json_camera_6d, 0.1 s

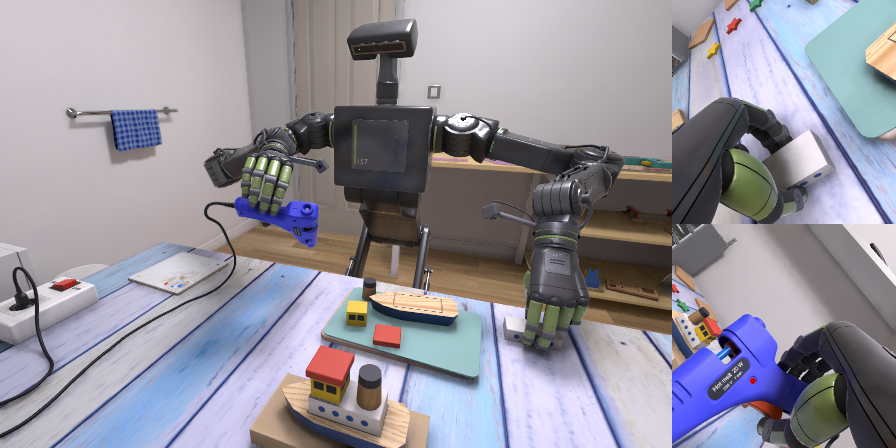R -111 -20 555, -15 91 -38, 29 -33 -90, 44, tips 15 13 124, 21 71 126, 4 73 125, -13 76 121, -28 69 109. L 323 175 548, -1 94 34, 38 -31 87, 36, tips 15 -20 124, 24 -71 125, 6 -71 125, -10 -40 64, -21 -39 58. Base. Camera 370, 0 -94 -34
{"right": {"position": [-0.111, -0.020, 0.555], "rotation": [0.945, 0.241, 0.221, 0.293, -0.325, -0.899], "gripper": 0.044, "thumb": [0.015, 0.013, 0.124], "index": [0.021, 0.071, 0.126], "middle": [0.004, 0.073, 0.125], "ring": [-0.013, 0.076, 0.121], "little": [-0.028, 0.069, 0.109]}, "left": {"position": [0.323, 0.175, 0.548], "rotation": [-0.925, -0.138, 0.355, 0.381, -0.312, 0.870], "gripper": 0.036, "thumb": [0.015, -0.020, 0.124], "index": [0.024, -0.071, 0.125], "middle": [0.006, -0.071, 0.125], "ring": [-0.010, -0.040, 0.064], "little": [-0.021, -0.039, 0.058]}, "base": [0.000, 0.000, 0.000]}

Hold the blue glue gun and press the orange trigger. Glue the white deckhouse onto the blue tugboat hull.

{"right": {"position": [-0.105, -0.022, 0.552], "rotation": [0.942, 0.247, 0.229, 0.306, -0.343, -0.888], "gripper": 0.030, "thumb": [0.015, 0.029, 0.122], "index": [0.021, 0.065, 0.124], "middle": [0.004, 0.068, 0.124], "ring": [-0.013, 0.074, 0.121], "little": [-0.028, 0.069, 0.109]}, "left": {"position": [0.323, 0.170, 0.546], "rotation": [-0.925, -0.138, 0.355, 0.381, -0.312, 0.871], "gripper": 0.021, "thumb": [0.016, -0.035, 0.122], "index": [0.023, -0.065, 0.124], "middle": [0.006, -0.063, 0.122], "ring": [-0.010, -0.040, 0.061], "little": [-0.020, -0.040, 0.055]}, "base": [0.000, 0.000, 0.000]}
